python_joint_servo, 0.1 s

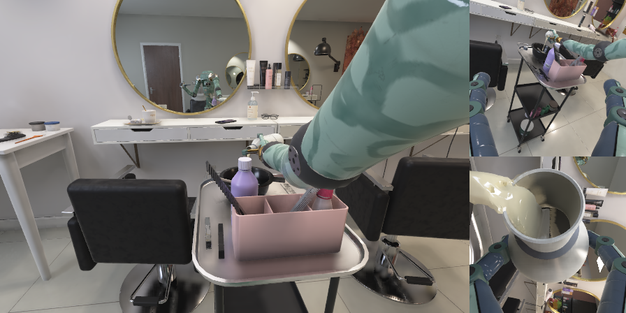R joints 32 36 30 33 8 3 -5, 434 -639 967, 68 -72 -16, 21 -2 98, 49, tips 0 -30 96, 0 30 97. L joints 12 13 18 120 100 -92 59, 332 114 1131, 20 -98 -7, -94 -21 27, 83, tips 0 50 96, 0 -49 97. Torso joints 481. Camera 89 -74 1154, 59 -74 -32, -78 -62 0
right.servo_j([0.558, 0.625, 0.522, 0.580, 0.147, 0.057, -0.085])
right.gripper.move(0.049)
right.move_thumb(0.000, -0.030, 0.096)
right.move_index(0.000, 0.030, 0.097)
left.servo_j([0.203, 0.233, 0.313, 2.099, 1.742, -1.613, 1.021])
left.gripper.move(0.083)
left.move_thumb(0.000, 0.050, 0.096)
left.move_index(0.000, -0.049, 0.097)
torso.move(0.481)

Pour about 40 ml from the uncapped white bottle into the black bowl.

right.servo_j([0.526, 0.659, 0.450, 0.626, 0.235, -0.050, 0.013])
right.gripper.move(0.035)
right.move_thumb(0.000, 0.010, 0.077)
right.move_index(0.000, -0.020, 0.061)
